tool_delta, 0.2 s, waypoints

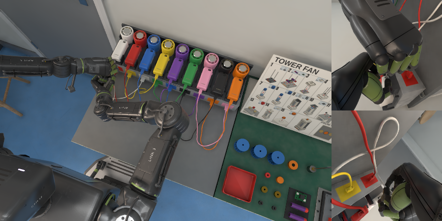R -241 866 462, 33 8 94, -82 52 24, 0, tips 18 40 106, 19 50 107, 7 45 63, -10 43 56, -22 42 51. L -232 851 501, 33 63 70, -92 6 38, 2, tips 18 -33 107, 19 -57 108, 7 -44 64, -9 -41 57, -21 -40 52. Base. Camera 951, 1 95 32, 100 -1 0

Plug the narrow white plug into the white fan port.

R507503503501497501501t501509495i502492495m500500500r501500500l501499501 L501500501493486504499t501488493i502512493m500499499r499498499l500500500 B500500500
